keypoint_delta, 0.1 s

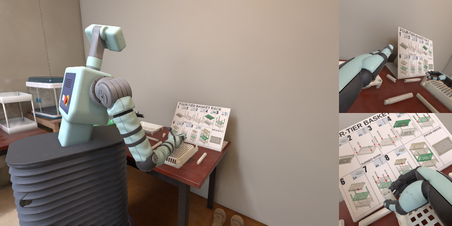R 71 431 1075, -28 31 91, 95 -1 30, 13, tips 13 25 104, 20 50 105, 5 50 105. L -249 353 1179, 70 37 -60, -69 13 -72, 25, tips 50 -86 62, 22 -120 82, 4 -128 86. Base. Camera 1109, 0 24 97, 100 -2 0

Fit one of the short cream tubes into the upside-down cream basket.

R500500500512500504488500496t500502500i500498500m500499499 L510499497500506504495505496t497499501i500500500m500500500 B500500500
